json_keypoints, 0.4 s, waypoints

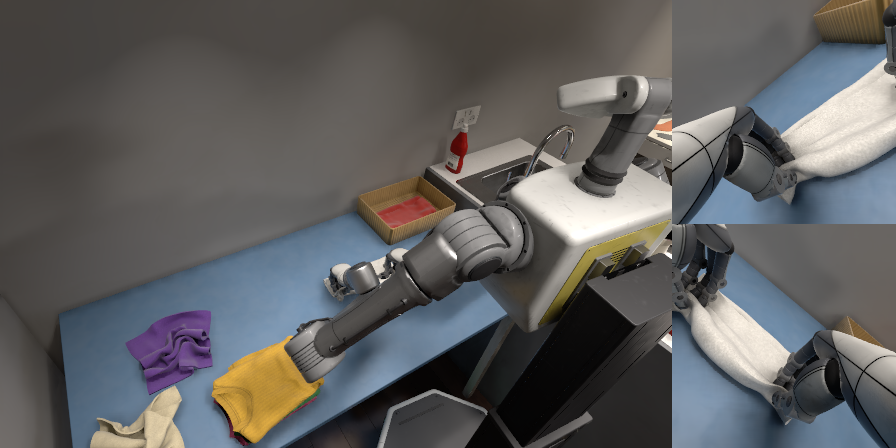R 470 76 31, 7 1 -100, 98 21 7, 1, tips 18 45 133, 25 62 135, 6 62 135, -11 56 131. L 478 263 31, 7 0 -100, -100 -7 -7, 8, tips 17 -41 133, 25 -64 135, 7 -66 135, -11 -59 132. Base. Camera -290 688 1081, 68 -33 -66, -40 -92 5
{"right": {"points": [461.6, 74.9, 151.1, 459.8, 74.2, 30.6, 480.0, 78.4, 32.1], "thumb": [17.8, 45.1, 132.6], "index": [24.6, 62.2, 135.4], "middle": [6.4, 61.9, 135.3], "ring": [-11.1, 55.8, 131.3]}, "left": {"points": [469.2, 263.1, 150.5, 463.9, 262.2, 29.9, 491.3, 264.1, 31.8], "thumb": [17.1, -41.3, 133.5], "index": [24.8, -64.5, 135.5], "middle": [7.0, -65.6, 135.5], "ring": [-11.0, -59.3, 131.6]}, "base": [0.0, 0.0, 0.000]}

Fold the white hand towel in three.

{"right": {"points": [473.1, 75.7, 171.7, 472.9, 75.2, 51.3, 492.4, 79.3, 52.9], "thumb": [19.9, 64.5, 124.3], "index": [22.3, 47.5, 129.4], "middle": [6.5, 54.7, 131.8], "ring": [-11.1, 56.6, 131.3]}, "left": {"points": [475.8, 263.7, 167.4, 475.5, 263.1, 47.0, 495.4, 264.5, 48.6], "thumb": [19.0, -64.1, 123.5], "index": [22.5, -49.4, 129.5], "middle": [6.3, -56.5, 131.6], "ring": [-11.0, -59.0, 131.7]}}
